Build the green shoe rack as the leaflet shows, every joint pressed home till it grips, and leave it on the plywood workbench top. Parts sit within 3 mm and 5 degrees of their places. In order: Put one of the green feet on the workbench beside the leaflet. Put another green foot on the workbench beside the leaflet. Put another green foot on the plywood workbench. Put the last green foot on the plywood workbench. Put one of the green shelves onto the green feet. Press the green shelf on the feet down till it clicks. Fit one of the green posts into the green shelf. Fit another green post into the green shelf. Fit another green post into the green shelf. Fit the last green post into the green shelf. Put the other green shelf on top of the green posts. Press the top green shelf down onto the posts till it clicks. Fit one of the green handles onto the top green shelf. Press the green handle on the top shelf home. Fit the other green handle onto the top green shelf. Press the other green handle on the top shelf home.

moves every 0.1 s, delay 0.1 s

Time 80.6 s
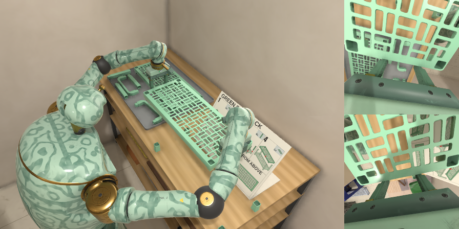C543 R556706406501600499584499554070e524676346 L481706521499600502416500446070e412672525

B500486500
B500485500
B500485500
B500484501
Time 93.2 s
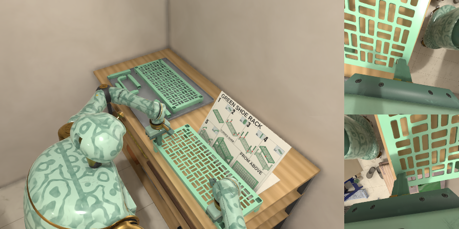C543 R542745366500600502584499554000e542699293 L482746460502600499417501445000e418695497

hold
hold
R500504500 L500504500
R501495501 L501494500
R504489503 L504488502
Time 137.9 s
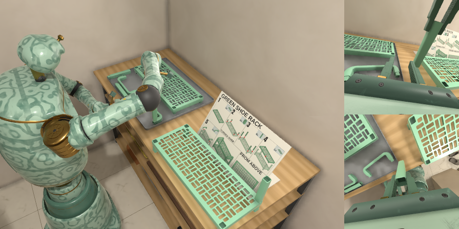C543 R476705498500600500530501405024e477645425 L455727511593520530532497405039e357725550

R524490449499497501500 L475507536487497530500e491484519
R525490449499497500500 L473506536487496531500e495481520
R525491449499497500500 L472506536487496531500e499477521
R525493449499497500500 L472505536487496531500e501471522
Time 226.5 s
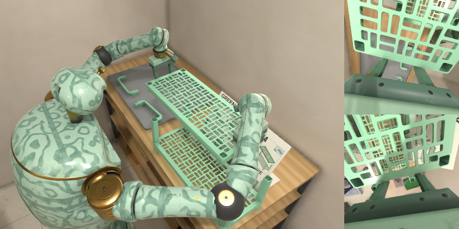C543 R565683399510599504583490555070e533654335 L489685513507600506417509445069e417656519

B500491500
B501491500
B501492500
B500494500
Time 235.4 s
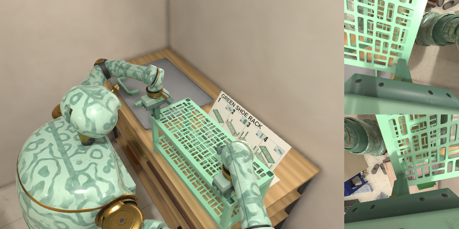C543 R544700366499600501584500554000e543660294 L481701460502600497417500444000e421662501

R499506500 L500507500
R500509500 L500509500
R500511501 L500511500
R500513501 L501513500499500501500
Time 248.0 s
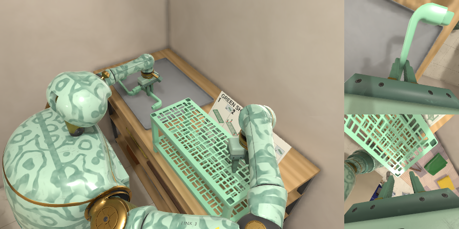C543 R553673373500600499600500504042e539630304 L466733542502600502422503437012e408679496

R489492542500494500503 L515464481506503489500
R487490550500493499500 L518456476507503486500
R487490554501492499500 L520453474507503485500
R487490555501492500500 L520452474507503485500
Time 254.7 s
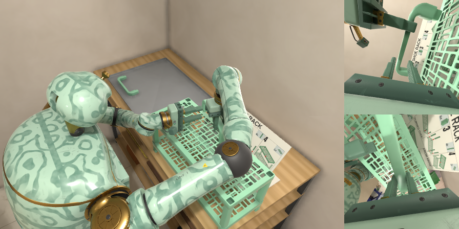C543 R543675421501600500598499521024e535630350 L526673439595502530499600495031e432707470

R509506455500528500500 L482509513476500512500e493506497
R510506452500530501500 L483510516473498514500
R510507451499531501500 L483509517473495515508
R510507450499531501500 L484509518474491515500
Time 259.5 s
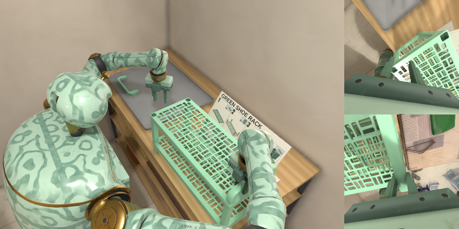C543 R555691367500600499555499416024e538631297 L485692478502600502596499471039e416655499

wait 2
R500499500
hold
R500501500
R500503500
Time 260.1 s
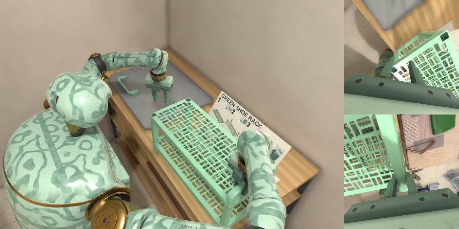C543 R555692367500600499555499416024e538631297 L485692478502600502596499471039e416655499

R499505500
R499508499
R500510499
R500513499
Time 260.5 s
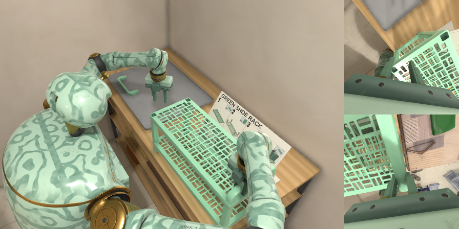C543 R555692367501600499555499416024e538632297 L485692478502600502596498471039e416654499

R500514499
R500515500
hold
hold
R501503500500500501500
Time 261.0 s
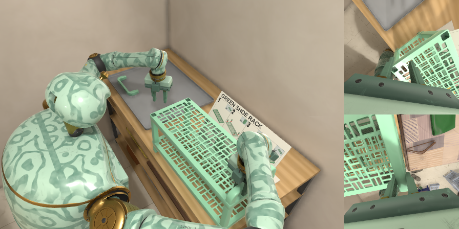C543 R555692367501600500555499416024e538632297 L484692478502600502596498471039e416655499

R500504500500499501500
R499501500
R498497499
R499495500
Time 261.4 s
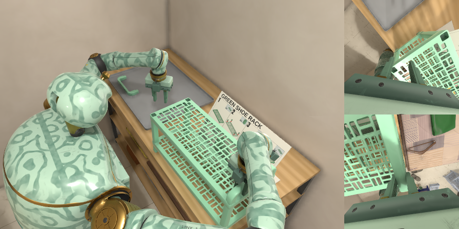C543 R555692367500600500555499416024e538632297 L485692478502600502596499471039e416655499

R499494500
hold
R499497500
hold
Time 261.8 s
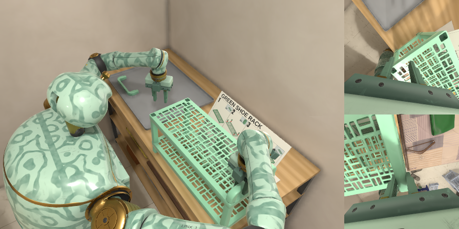C543 R555691367500600499555499417024e538631297 L485692478502600502596499471039e416654499

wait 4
R498500501
R496501501501501501500
R497502500
R498503500501501500518
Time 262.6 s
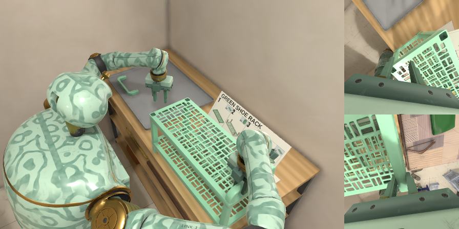C543 R554692367500600499555499416024e538631297 L485692478502600502596499471039e416654499

hold
hold
hold
R500499499
R500495499
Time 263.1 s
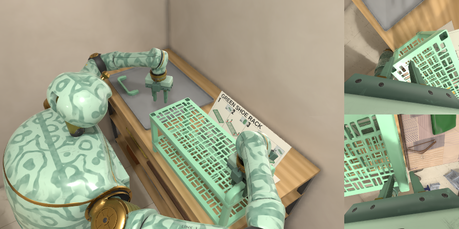C543 R554692367500600500554500416042e538631297 L485692478502600502596499471039e416655499

R500490500
R500484500
R501481501500500500460
R509484506500500500460
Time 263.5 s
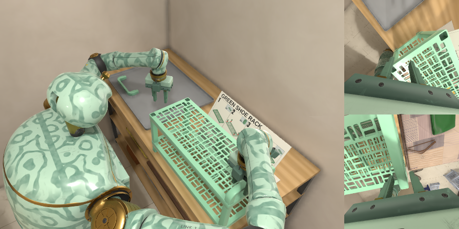C543 R554688367500600500554500416042e538630297 L485692478502600502596499471039e416655499

R518489511500500500460
R526494517499500500488
R531498520
R534499521500500500500
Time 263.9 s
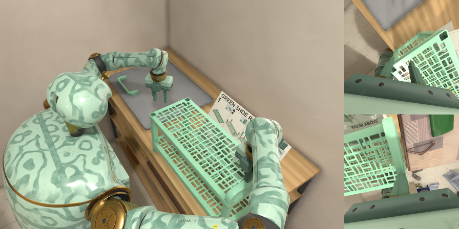C543 R561683372500600500554500416000e539627303 L485692478502600502596499471039e416655499

R534499521
R532500520
R529501519
R520504513
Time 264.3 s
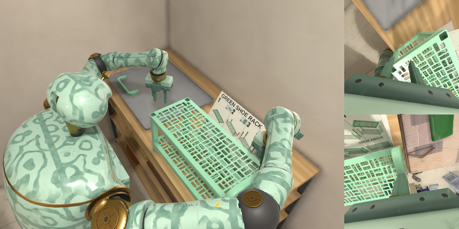C543 R575683381499600499554500416000e541629317 L485692478502600502596499471039e416654499

R510507506
R503508501
R501507500
R500505500
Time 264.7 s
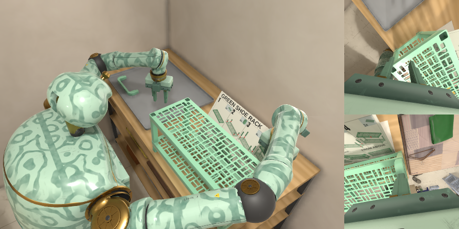C543 R581685384499600499554500416000e542632324 L485692478502600502596499471039e416655499

R499503500
hold
hold
hold
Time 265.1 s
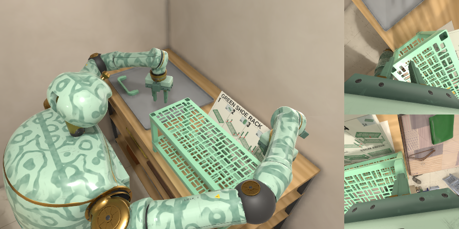C543 R581687384500600500554500416000e542632323 L485692478502600502596499471039e416655499

R500501500
R500504499
R499506499
R499509499
R500512499
R499514499
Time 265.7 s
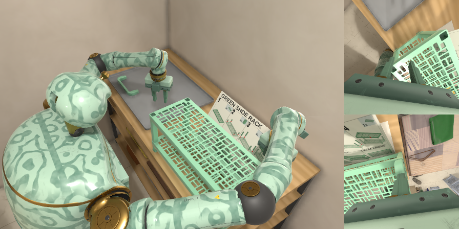C543 R581687384500600500554500416000e542633323 L485692478502600502596498471039e416655499

R499516499
hold
R500517499
hold
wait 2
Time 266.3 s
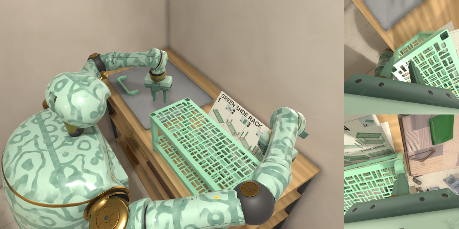C543 R581687384501600500554500416000e542633323 L484692478502600502596498471039e416655499

R500507499 L502500507500497500500
R500497499 L503500516499492500500
R499488500500499501500 L503500528499486500500
R497481499500497500500 L502502537500480500490
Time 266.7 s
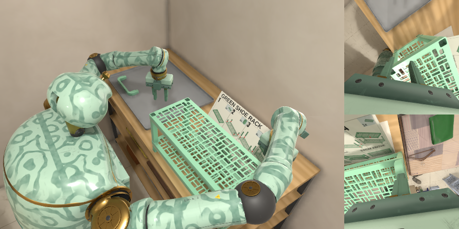C543 R581686384500600500554500416000e542633323 L486692483502600501598498479039e416655499

R491481496500492500500 L501511538500476500500
R487485494500486500540 L502522534500474500500
R481492492500479500540 L502536526500474500500
R476497490500474501540 L501545519500474499500
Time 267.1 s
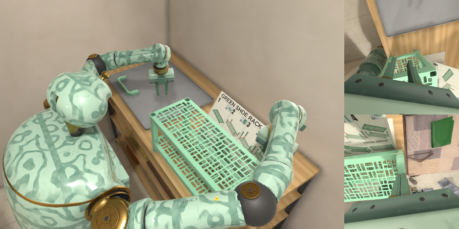C543 R577679383500600500567500425016e541630321 L487699498501600501599499514029e414656499

R473499488500471501511 L500547515500475499500e497525498
R472499487500470501500 L500544512500477499500
R472500487500470501500 L501534508500483499500
R472500488500471501500 L501521505500489499500
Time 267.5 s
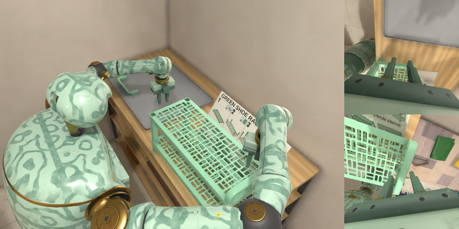C543 R566679378500600500592500460042e541631311 L487718504501600500588499548029e413665499

R474500489500473501500 L500510501
R477500490500475501500
R482500492500481501500
R488500495499488501500
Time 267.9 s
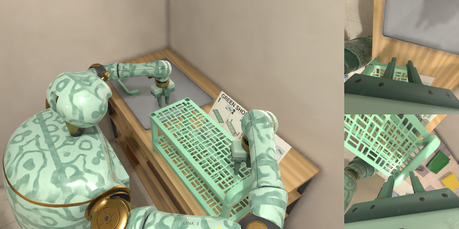C543 R555679374500600500600500498042e540633304 L487722505502600500585499553029e413667498

L500500500
R498500499
R499500499500500500500
hold
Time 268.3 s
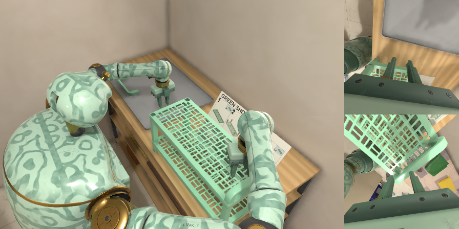C543 R553679373499600499600501505042e540633302 L487722505502600500585498553029e413667498

hold
B500503500
B499509500
B498515500
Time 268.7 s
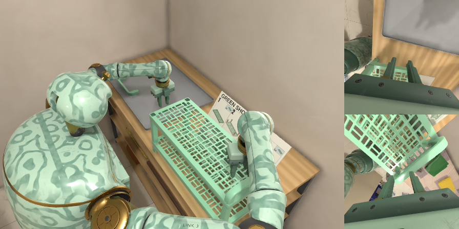C543 R553679373499600499600501505042e540633303 L487722506502600501585498553029e413667499

B498521500
R499499501 B498527500
B497533500
B496538500
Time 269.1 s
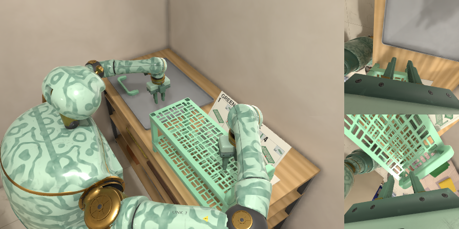C543 R547679381499600499600501505042e535633309 L480722514502600501585498553029e408667505

B496543500
B496547500
B495550500
B495553500
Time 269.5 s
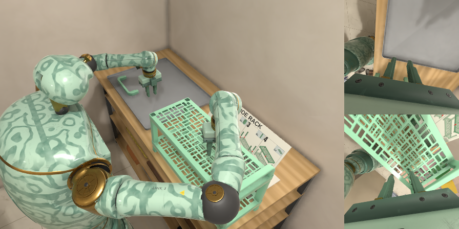C543 R535679396499600499600501505042e523633324 L469722529502600500585498553029e396667520

B495556500
B495558500
B495558500
B494558500
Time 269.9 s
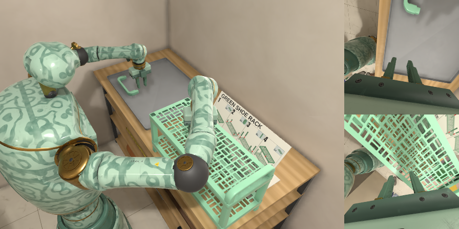C543 R520679415499600499600501505042e509633343 L454722548502600500585498553029e382667538

B494557499
B495556499
B495554500
B495551500
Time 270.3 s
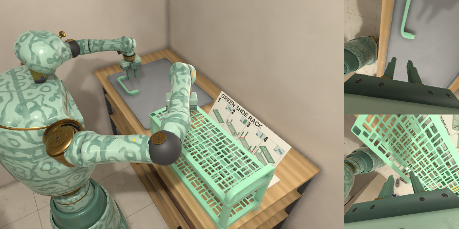C543 R504679434499600499600501505042e493633362 L439722567502600500585498553029e367667558

B496547500
B496544500
B496539500
B497534500
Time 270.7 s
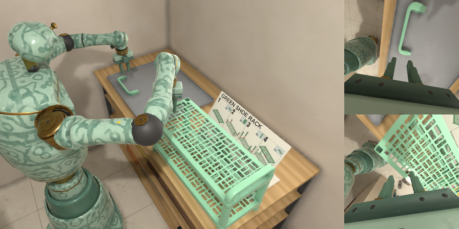C543 R492679450499600499600501505042e480633378 L426722583502600500585498553029e354667574

B497528500
B498522500
B499516500
B499510500
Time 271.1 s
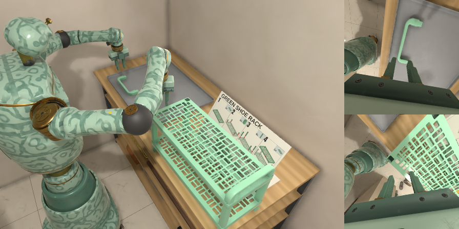C543 R485679459499600499600501505042e473633388 L419722592502600500585498553029e346667584

hold
hold
hold
hold
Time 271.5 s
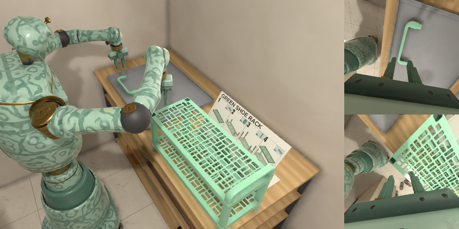C543 R484679460499600499600501505042e471633390 L418722593502600500585498553029e344667586

hold
hold
hold
L500507499
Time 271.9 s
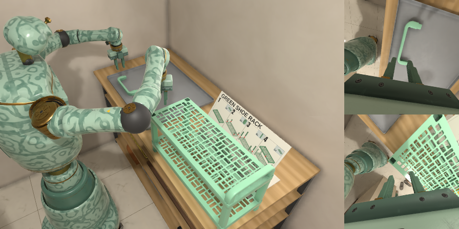C543 R484679460499600499600501505042e471633390 L418722593502600500585498553029e344667586

L500517499
L501532499
L501544498
L501549498
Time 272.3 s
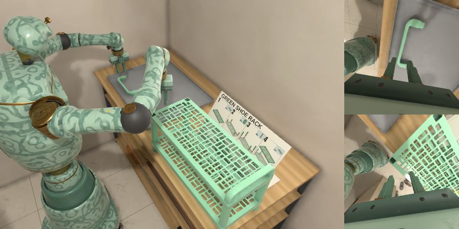C543 R484679460499600499600501505042e471633390 L419732592501600500585499553029e345671585

L502547498501500500500
L501536498
L501524498
L500511499
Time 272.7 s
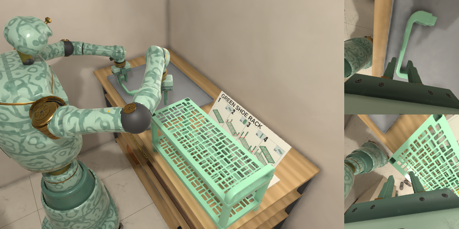C543 R484679460499600499600501505042e471633390 L419750591501600501585499553029e348680582

hold
hold
L500500500
hold
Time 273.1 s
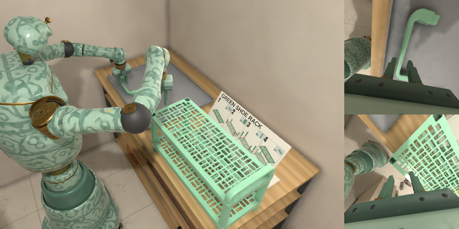C543 R484679460499600499600501505042e471633390 L419751591501600501585498553029e348681582

hold
hold
L499501500
L499504501500500501500
L498508502499500502500
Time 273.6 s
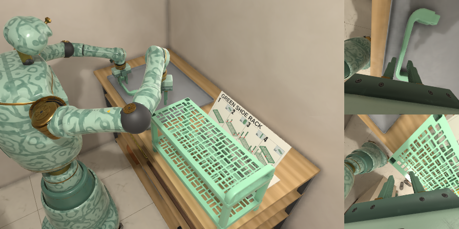C543 R484679460499600499600501505042e471633390 L419752592501600501585498553029e348681581

L497511502499500502500
L498513501499500501500
L499513500
L499512500
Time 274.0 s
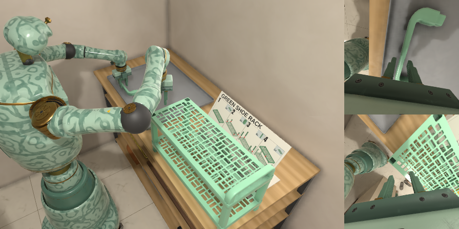C543 R484679460499600499600501505042e471633390 L419757592499600499585501553029e349683580

L500511501
L500509500
L500506499500500500500
hold
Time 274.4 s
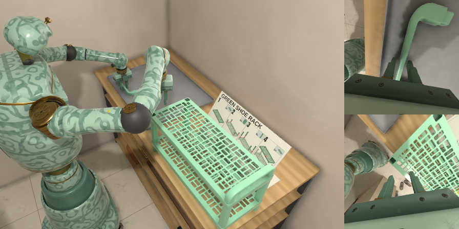C543 R484679460499600499600501505042e471633390 L419762592499600499585501553029e351685579

hold
L499500501500500500470
hold
hold
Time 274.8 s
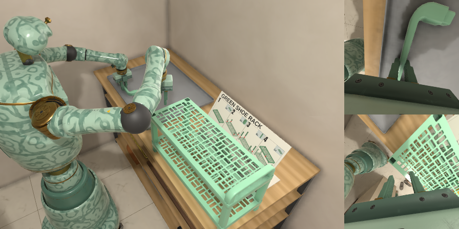C543 R484679460499600499600501505042e471633390 L419762592499600499585502553013e351686579

hold
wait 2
R498498506500499500500 L500497499
R497496513500498500500 L500493499
R495492524500497500500 L500487500
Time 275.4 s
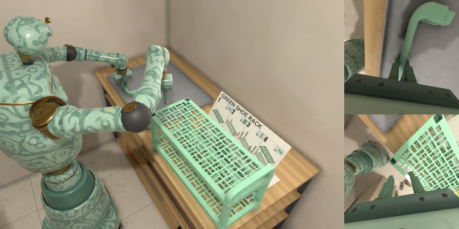C543 R484678462499600499600501506042e471633391 L419761592499600499585502553012e351686579

R493489534500495500503 L500481500
R491488542501494499500 L500474499500501500500
R490487546501494499500 L501471498501504500500
R490486547501494500500 L503471495502511499500
